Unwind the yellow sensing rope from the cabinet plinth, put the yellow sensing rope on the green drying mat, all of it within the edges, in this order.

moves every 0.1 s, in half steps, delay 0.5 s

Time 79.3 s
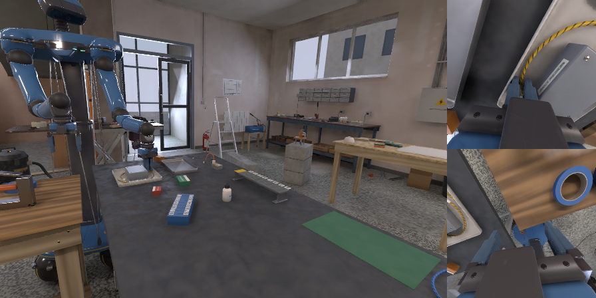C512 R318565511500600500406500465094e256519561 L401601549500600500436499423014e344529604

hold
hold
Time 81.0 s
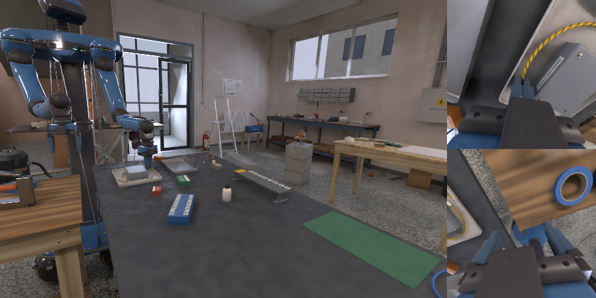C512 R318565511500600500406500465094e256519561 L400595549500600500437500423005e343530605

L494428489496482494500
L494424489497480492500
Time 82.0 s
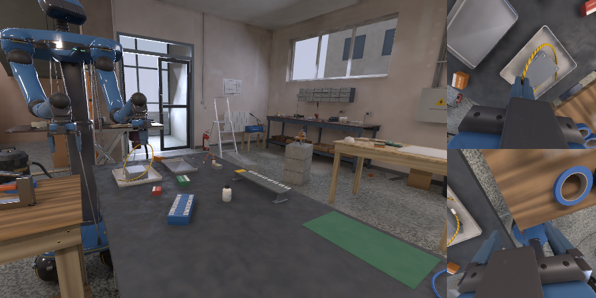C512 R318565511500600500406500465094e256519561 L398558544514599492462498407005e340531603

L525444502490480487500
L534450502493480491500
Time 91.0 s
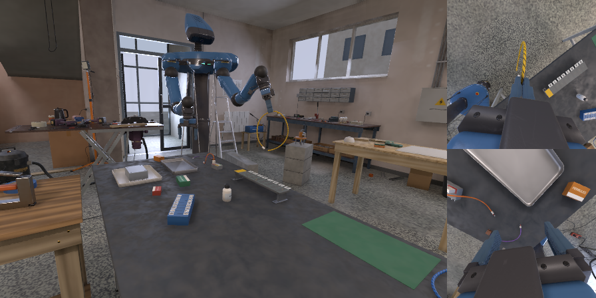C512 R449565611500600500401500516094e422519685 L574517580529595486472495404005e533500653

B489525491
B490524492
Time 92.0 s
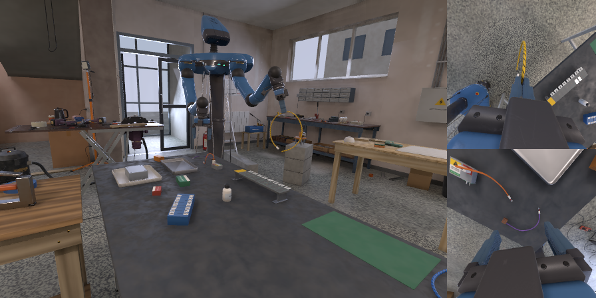C512 R470565619500600500403500523094e447519694 L591517578528595484465495406005e555500655

B497505498
B498504499
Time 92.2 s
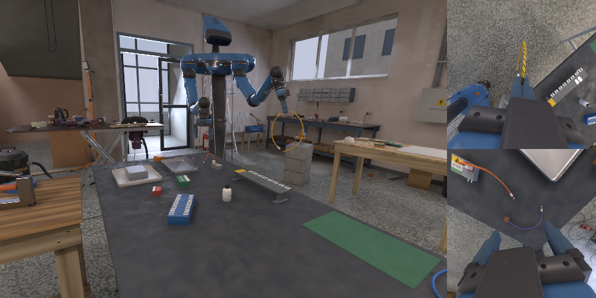C512 R472565619500600500403500523094e448519695 L593517578528595484465495407005e557500655

hold
B501502499
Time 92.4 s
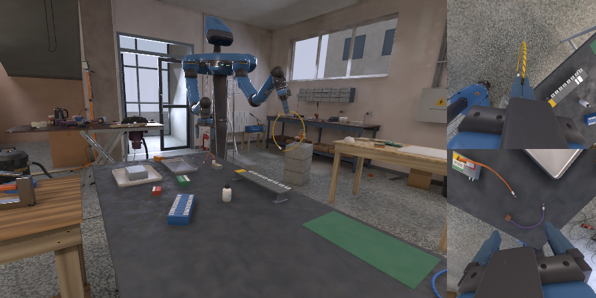C512 R474565620500600500403500524094e452519696 L595517578527595484464495407005e560500655

B502506497
B503512494
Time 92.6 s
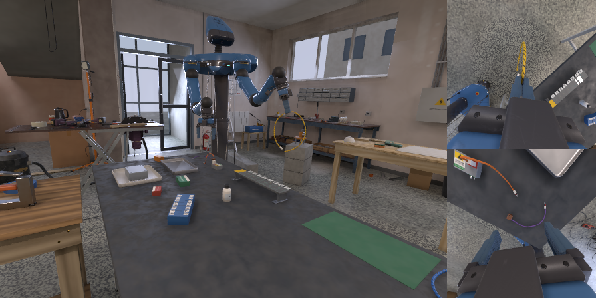C512 R475565620500600500403500524094e452519696 L596517578527595484464495407005e561500655

B505518491
B507523489
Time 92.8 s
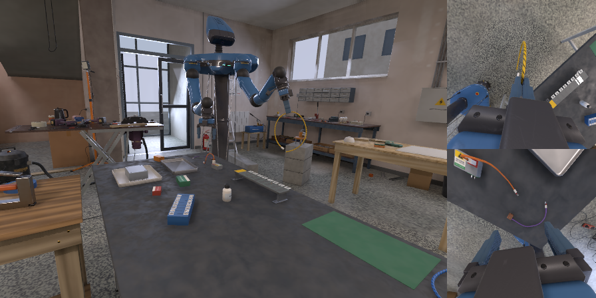C512 R476565620500600500403500524094e453519696 L597517578527595484463495407005e562500655

B509529487
B510534485
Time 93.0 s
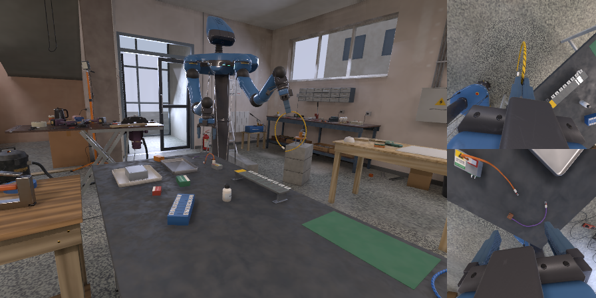C512 R476565620500600500403500525094e454519696 L596517578527595484463495407005e562500654

B512538482
B513542480
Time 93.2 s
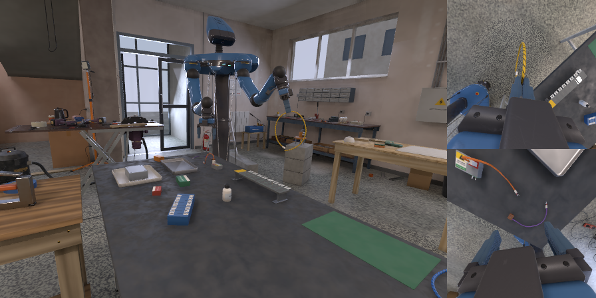C512 R476565620500600500403500525094e455519695 L596516576528595483462495407005e563500653

B515546478
B516550476
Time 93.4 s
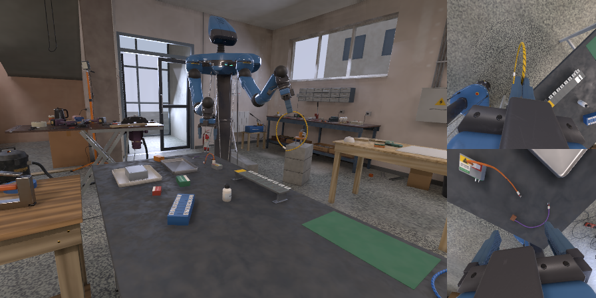C512 R479565616500600500404500528094e461519692 L598517570527595483460495408005e567500646

B518554474
B518558472
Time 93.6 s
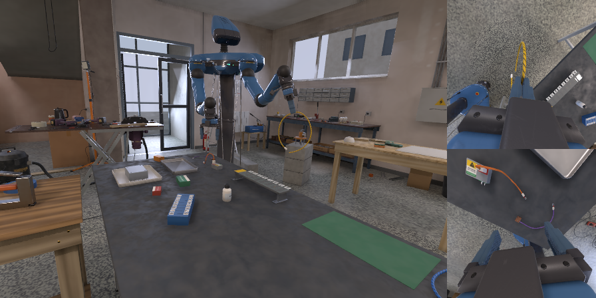C512 R483565612500600500405500530094e466519688 L601517563527595482458495409005e572500640

B519561471
B520563470
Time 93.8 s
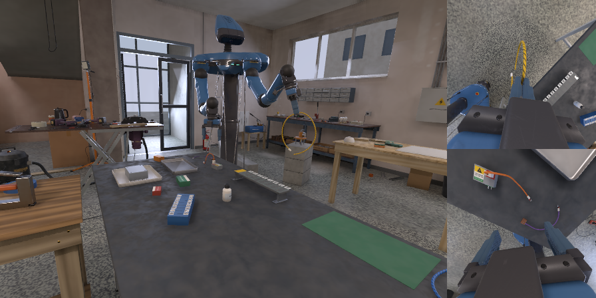C512 R487565608500600500406500533094e473519684 L603517555526595481455495411005e576500632

B522565469
B522566468
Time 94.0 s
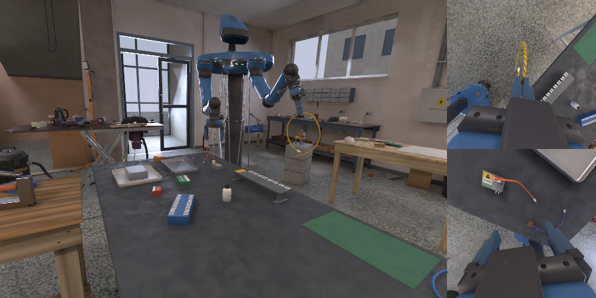C512 R489565603500600500407500536094e476519681 L605517547525595481453495412005e579500627

B522568468
B522569467
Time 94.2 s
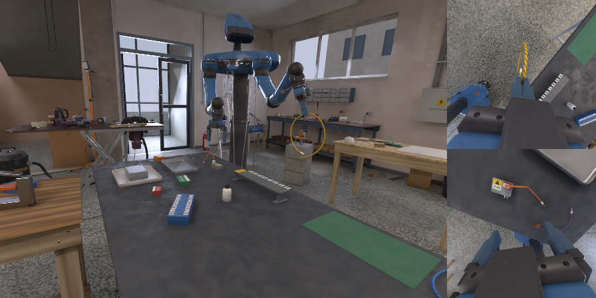C512 R495565595500600500409500541094e489519671 L607517532524595479448495415005e587500611

B523570466
B523569467
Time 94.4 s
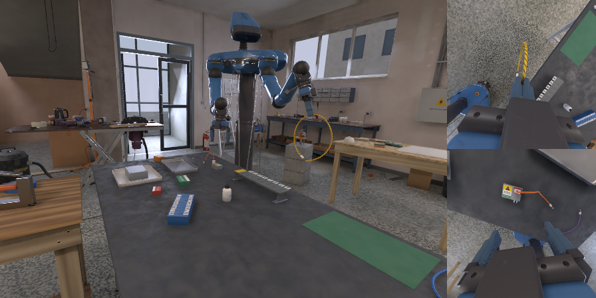C512 R500565587500600500411500545094e497519664 L609517520523595478444495417005e593500599

B523569467
B522568467
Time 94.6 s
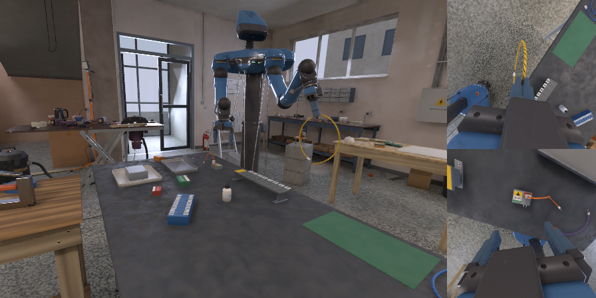C512 R505565579500600500413500549094e505519655 L610517506522595477440495420005e598500586

B521567468
B521565469
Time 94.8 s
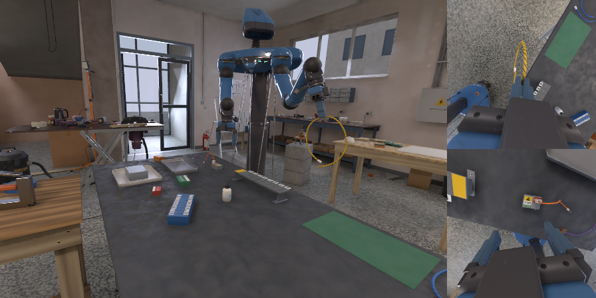C512 R509565570500600500416500554094e514519646 L611517492521595476436495423005e602500572

B521563470
B520560471
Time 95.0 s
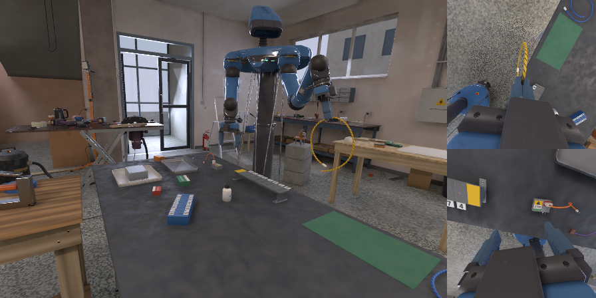C512 R513565560500600500418500558094e521519637 L611517477520595475432495427005e606500558

B518558472
B517555474
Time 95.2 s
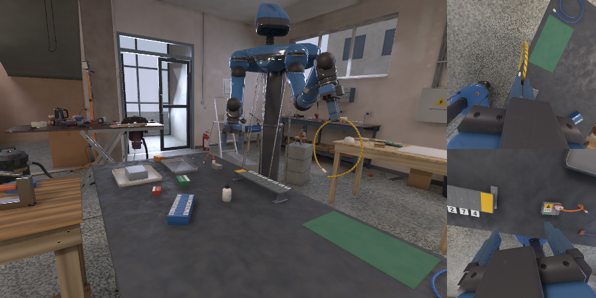C512 R516565551500600500421500562094e528519627 L609517463518595474429495430005e609500544

B516551476
B515547478
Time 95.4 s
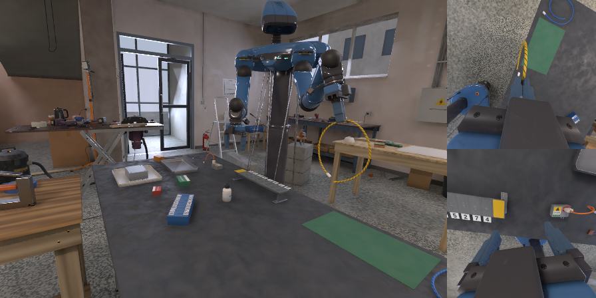C512 R519565543500600500424500566094e534519618 L608517450517595473425495434005e611500531

B513543480
B512538482
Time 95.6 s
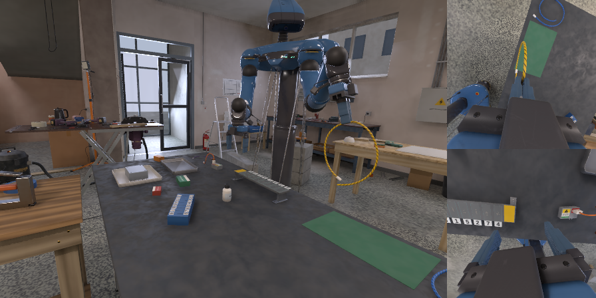C512 R521565534500600500427500569094e540519609 L606517438516595473423495437005e613500519

B510533484
B509528486
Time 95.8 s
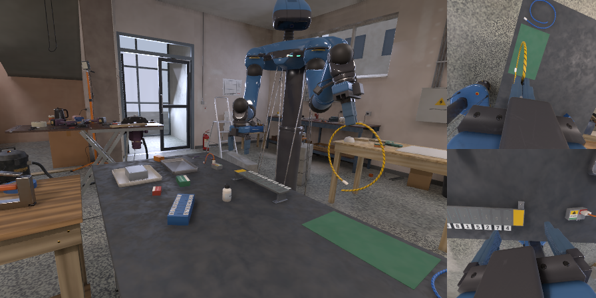C512 R522565528500600500429500571094e542519605 L604517430515595472421495439005e613500514

B507523489
B506518491
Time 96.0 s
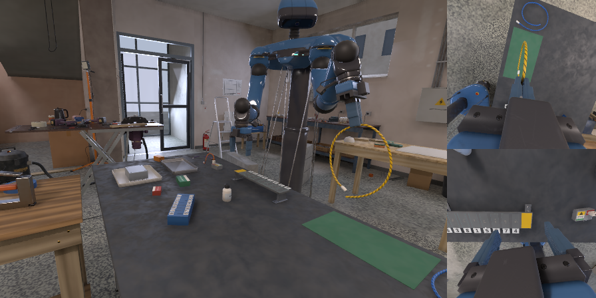C512 R524565520500600500433500574094e548519594 L602517418514595472418495443005e614500500

B504513494
B502507497
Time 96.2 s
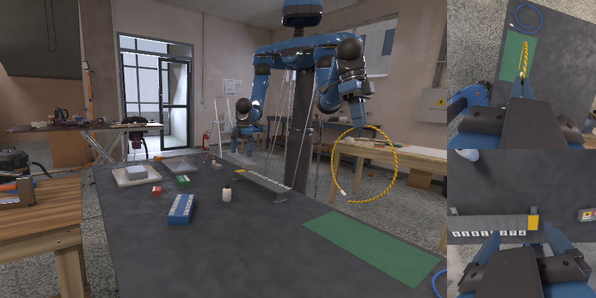C512 R525565515500600500435500576094e550519589 L599517411513595471417495445005e614500493

hold
hold
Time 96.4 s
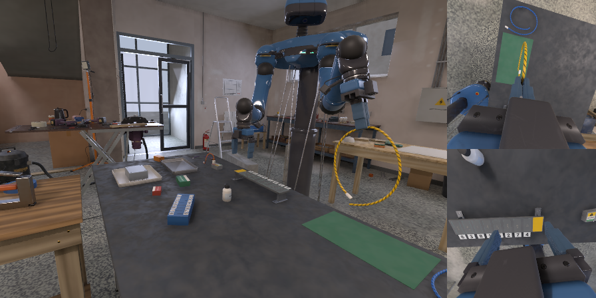C512 R525565511500600500436500577094e552519585 L597517406513595471416495447005e614500488

hold
hold
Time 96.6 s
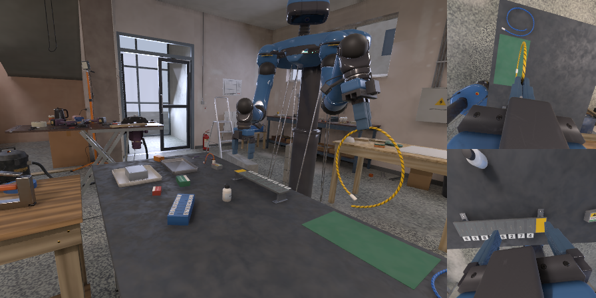C512 R525565509500600500437500578094e553519583 L596517403512595471415495448005e614500485

hold
hold
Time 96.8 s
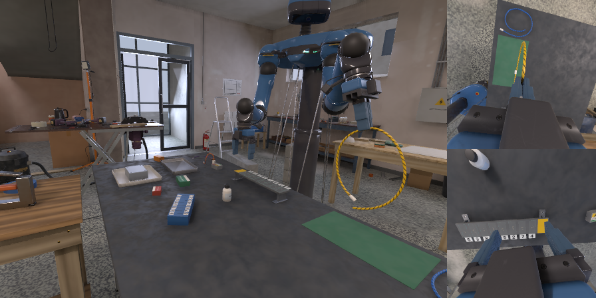C512 R525566508500600500437500578094e553519583 L596517401512595471415495448005e614500484

hold
L500504500508500497500
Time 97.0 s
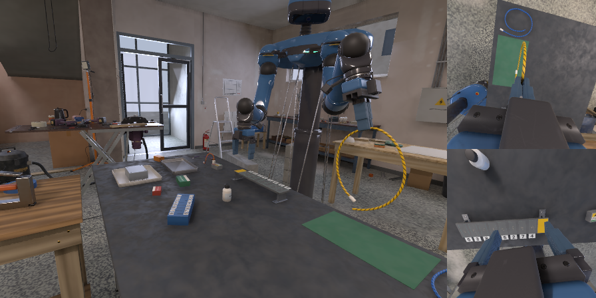C512 R525565509500600500437500578094e553519583 L596517402512595471415495448005e614500484

L500508500513498495500
L500512496
